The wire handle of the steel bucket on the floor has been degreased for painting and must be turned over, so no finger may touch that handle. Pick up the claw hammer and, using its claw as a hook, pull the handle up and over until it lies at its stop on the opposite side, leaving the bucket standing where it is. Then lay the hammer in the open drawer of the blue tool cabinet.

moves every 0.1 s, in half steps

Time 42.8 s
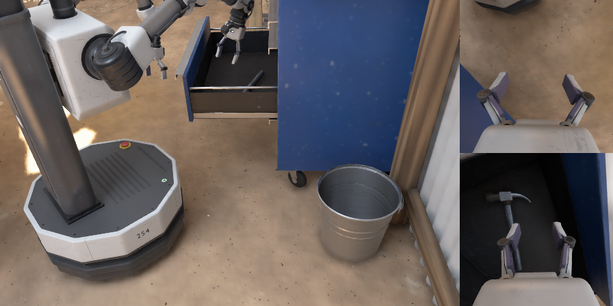C537 R484670630463592485415473546060e462590577 L404702658494597477424511564096e390573662

R481454495494500515500
hold
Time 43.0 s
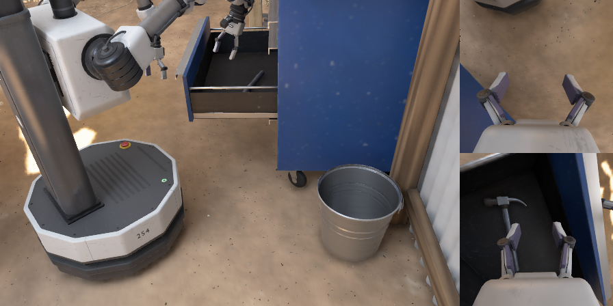C537 R483666629460590484416471546060e462589577 L404702658494597477424511564096e390573662

hold
hold
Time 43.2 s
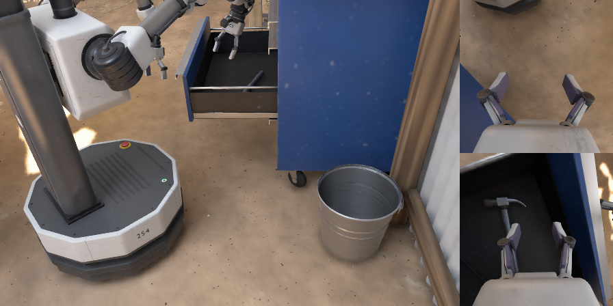C537 R483666629459590483416470546060e462589577 L404702658494597477424511564096e390573662

hold
hold
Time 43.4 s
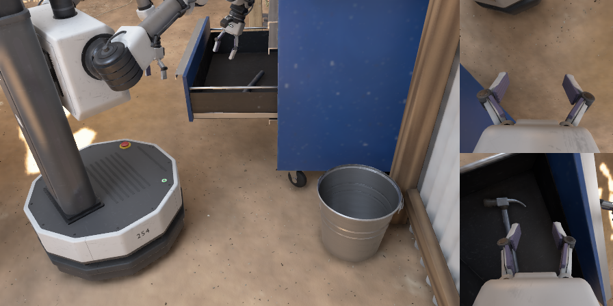C537 R482666629459590483416470546060e463590577 L404702658494597477424511564096e390573662

hold
hold
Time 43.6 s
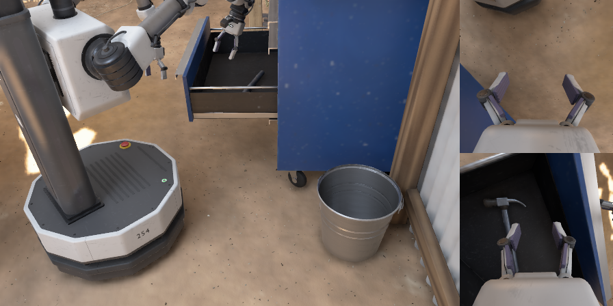C537 R482666629459590483416470546060e463590577 L404702658494597477424511564096e390573662

hold
hold
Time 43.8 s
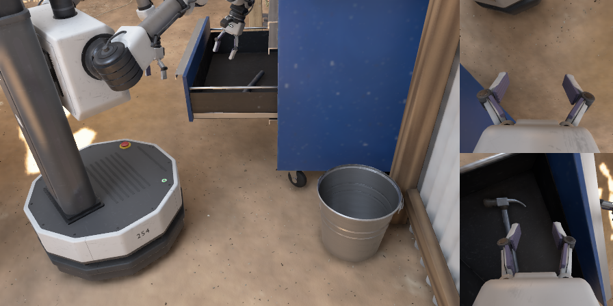C537 R482666629459590483416470546060e463590577 L404702658494597477424511564096e390573662

hold
hold
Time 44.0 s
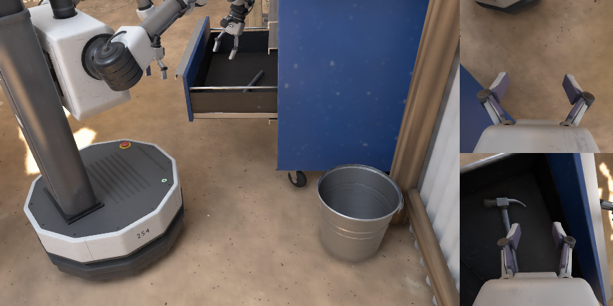C537 R482666629459590483416470546060e463590577 L404702658494597477424511564096e390573662

done
